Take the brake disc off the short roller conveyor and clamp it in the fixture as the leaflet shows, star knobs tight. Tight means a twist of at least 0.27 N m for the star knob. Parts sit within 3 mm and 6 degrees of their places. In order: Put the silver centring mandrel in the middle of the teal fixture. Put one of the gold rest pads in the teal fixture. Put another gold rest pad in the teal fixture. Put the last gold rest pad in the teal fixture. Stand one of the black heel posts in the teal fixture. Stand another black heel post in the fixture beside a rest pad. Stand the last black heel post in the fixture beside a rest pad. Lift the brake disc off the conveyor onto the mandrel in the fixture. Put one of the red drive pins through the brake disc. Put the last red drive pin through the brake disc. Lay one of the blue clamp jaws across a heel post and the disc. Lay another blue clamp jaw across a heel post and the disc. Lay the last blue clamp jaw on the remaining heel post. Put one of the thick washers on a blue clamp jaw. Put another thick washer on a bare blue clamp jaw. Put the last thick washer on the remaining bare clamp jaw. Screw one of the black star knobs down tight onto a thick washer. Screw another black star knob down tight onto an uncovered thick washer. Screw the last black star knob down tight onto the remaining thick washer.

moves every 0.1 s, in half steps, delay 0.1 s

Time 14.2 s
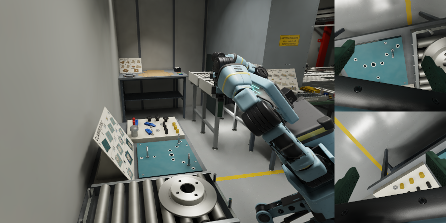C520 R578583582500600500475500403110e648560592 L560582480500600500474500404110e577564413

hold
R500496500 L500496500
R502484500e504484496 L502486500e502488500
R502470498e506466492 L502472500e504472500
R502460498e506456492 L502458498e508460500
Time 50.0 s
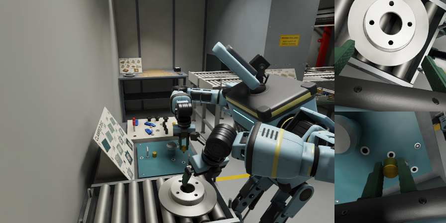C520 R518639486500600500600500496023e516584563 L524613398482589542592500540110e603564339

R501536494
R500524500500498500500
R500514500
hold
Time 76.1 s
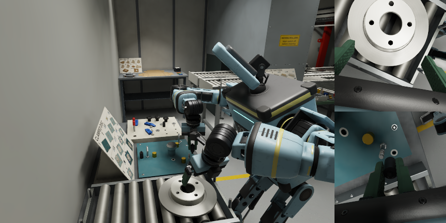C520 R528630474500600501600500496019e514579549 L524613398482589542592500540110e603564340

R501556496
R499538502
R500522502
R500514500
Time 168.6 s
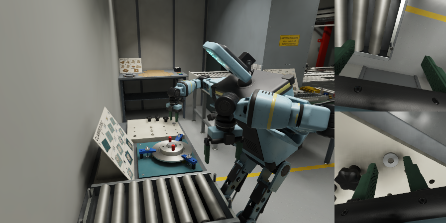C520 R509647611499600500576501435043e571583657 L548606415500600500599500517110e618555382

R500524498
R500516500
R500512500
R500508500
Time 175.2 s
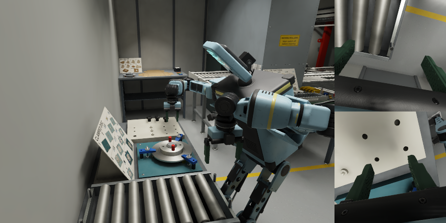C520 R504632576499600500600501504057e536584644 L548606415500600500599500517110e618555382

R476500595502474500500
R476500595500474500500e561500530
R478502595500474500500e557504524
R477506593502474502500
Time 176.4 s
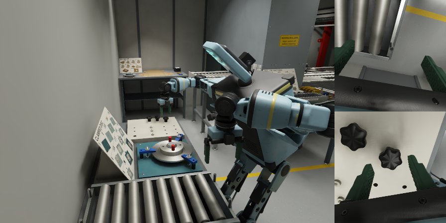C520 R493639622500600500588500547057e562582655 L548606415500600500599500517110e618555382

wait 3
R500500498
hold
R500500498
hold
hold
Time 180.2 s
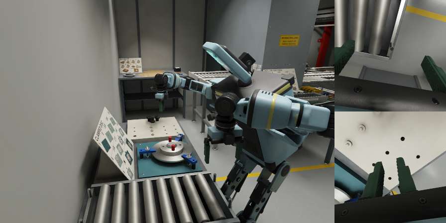C520 R487618589499600501536499593022e537584644 L548606415500600500599500517110e618556382

hold
hold
R500502504500504500531
R495508516500524500500
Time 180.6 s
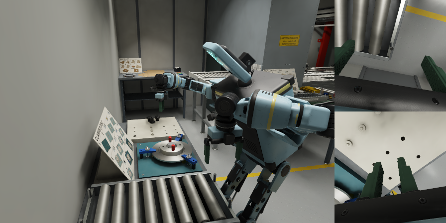C520 R487618589499600501536499593025e537584644 L548606415500600500599500517110e618556382

R489514528500546500500
R489516536498558500500
R490518542500564500500
R490520542500566500500
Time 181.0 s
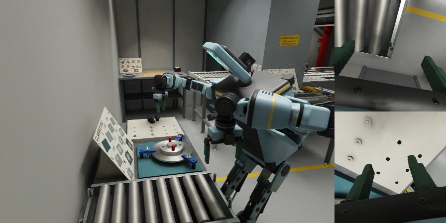C520 R485620595499600501562500579056e540584646 L548606415500600500599500517110e618556382

R488520542500566500500
R488520542500566500500
R490520542500566500500
R490520540500566500500
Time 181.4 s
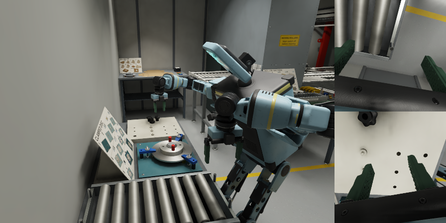C520 R483625604500600500593500538056e544583649 L548606415500600500599500517110e618556382

R490518540500566500500
R490520542500566500500
R490520542500566500500
R490520540502566502500
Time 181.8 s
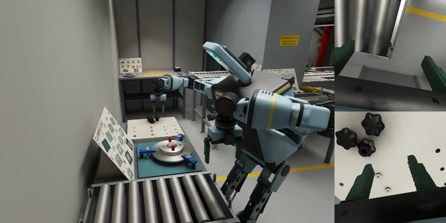C520 R481629613500600500599500488056e548583650 L548606415500600500599500517110e618556382

R490522540502566502500
R489524538500566500500
R489524536500564500500
R491524528500554500500e504506504
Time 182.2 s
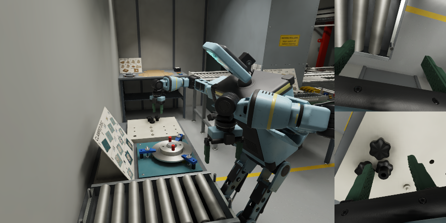C520 R478634622500600500580500440056e550582651 L548606415500600500599500517110e618556382

R495522518500542500500e502508504
R498512508500522502500
hold
hold
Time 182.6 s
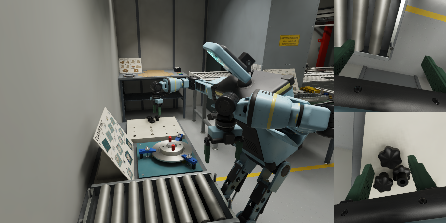C520 R477639627500600500557500418056e550583651 L548606415500600500599500517110e618556382

hold
hold
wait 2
R498500502
hold
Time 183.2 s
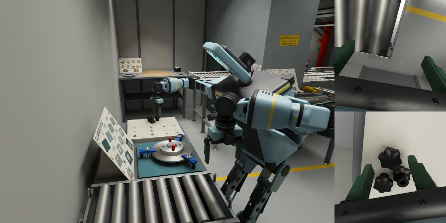C520 R477639627499600500558501418056e550583651 L548606415500600500599500517110e618556382

R500500500
hold
hold
R500514500
R500528498500500498500
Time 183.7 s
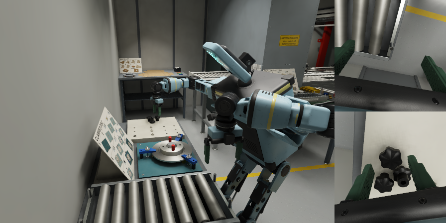C520 R477639627499600500558501418056e550583651 L548606415500600500599500517110e618556382

R500532498
R500528500
R500520500
R500514500
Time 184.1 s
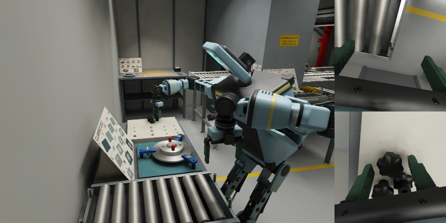C520 R477645627500600500558500418056e550584651 L548606415500600500599500517110e618556382

R500510500
R500506500500500500468
hold
hold
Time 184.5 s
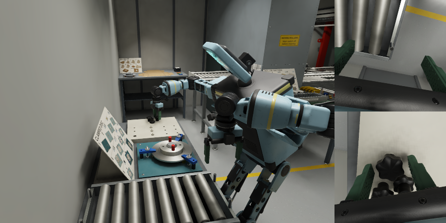C520 R477647627500600500558500418056e549584651 L548606415500600500599500517110e618556382

hold
hold
hold
hold
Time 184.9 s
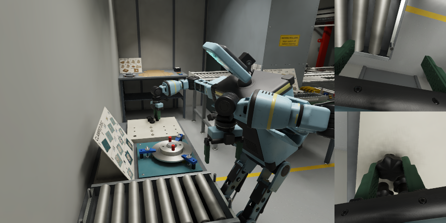C520 R477647627500600500558500418038e549584651 L548606415500600500599500517110e618556382

hold
R500498500
R500482500500496500500
R500462500500488500500
R500442494500470500500
R499426486498452500500
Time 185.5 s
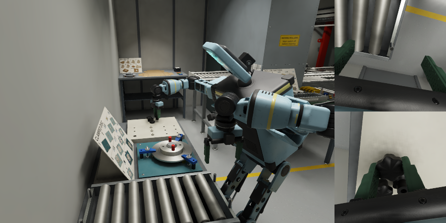C520 R477643627500600500561500421037e550583651 L548606415500600500599500517110e618556382

R499418470500438500500
R498420452500432500500
R495432430500430500500
R493450416500430500500
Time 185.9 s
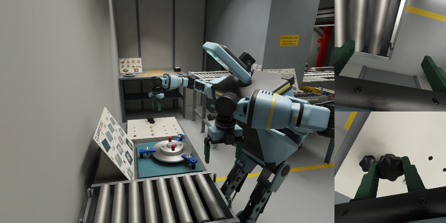C520 R477626620500600500589500455037e547583650 L548606415500600500599500517110e618556382

R493468408500430498500
R492482404500432498500
R494492400500430500500
R494498400498430500500e446500460
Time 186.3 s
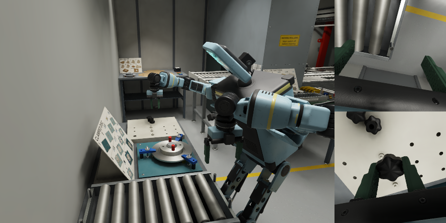C520 R475618598500600500599500514037e532585641 L548606415500600500599500517110e618556382

R494500398498430500500e446498456
R492498398500432502500
R494500400500432500500
R494498400498432500500
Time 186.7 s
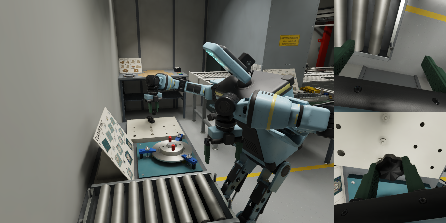C520 R474618578500600501581500558037e523585633 L548606415500600500599500517110e618556382

R494502398498430500500
R494500400500430500500
R494500400500430500500
R494500398498430502500e461492425
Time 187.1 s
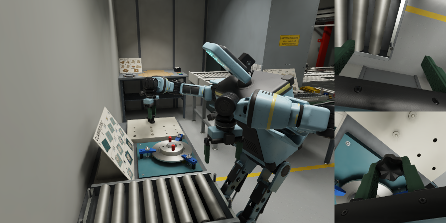C520 R472617555500600500540499592037e511586618 L548606415500600500599500517110e618556382

R494500400498432502500e467476425
R494498402500432500500e471478421
R494500400500430500500e473488413
R494500398498430500500e479494413
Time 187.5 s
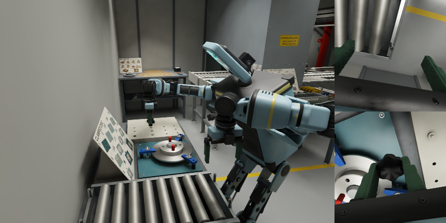C520 R471617533500600501487499599037e503583600 L548606415500600500599500517110e618555382

R494502398498430500500e482496407
R494502400498432502500e488494406
R497506412500438502500
R497506424500446502500
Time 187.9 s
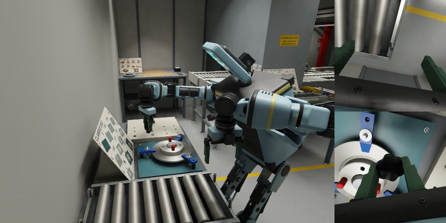C520 R470618510500600500438500579037e499581579 L548606415500600500599500517110e618556382

R496514448498460500500
R497518468498474500500
R500516488
R500512498500498500500
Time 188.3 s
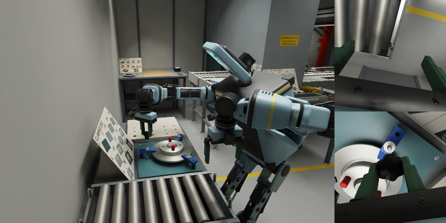C520 R469621498500600500416500555037e499582567 L548606415500600500599500517110e618556382

R500506500
hold
hold
R500514500500500502500
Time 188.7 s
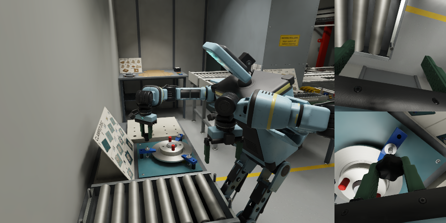C520 R469622498500600500416500554037e499583567 L548606415500600500599500517110e618556382

R500530500
R500542500
R500542500
R500536500
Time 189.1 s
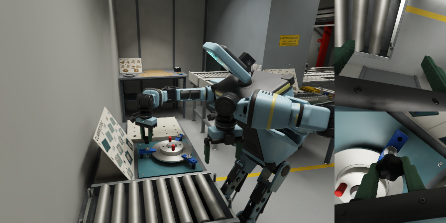C520 R469628497499600500416499554037e499586567 L548606415500600500599500517110e618556382

R500526500
R500518500
R500510500
hold
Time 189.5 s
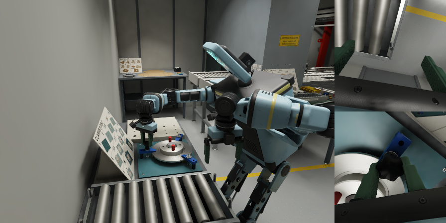C520 R469634498499600500416499555038e499589568 L548606415500600500599500517110e618556382

hold
R500504498500544500500e500496500
R500504498500590500500
R500504498498606500500
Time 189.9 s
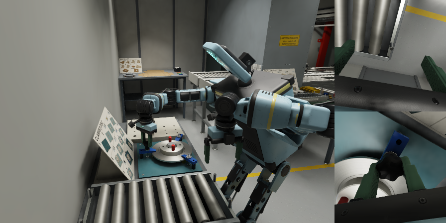C520 R469634498499600500431499572038e499589568 L548606415500600500599500517110e618556382

R500504498498608500500
R500504498500608500500e500502498
R500504498498608500500
R500504498498610502500
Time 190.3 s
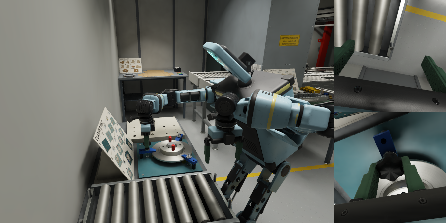C520 R469634498499600500516500599038e499590568 L548606415500600500599500517110e618556382

R500504498498608500500
R500504496498610500500e500504500
R500504496498608502500
R500504496498608502500
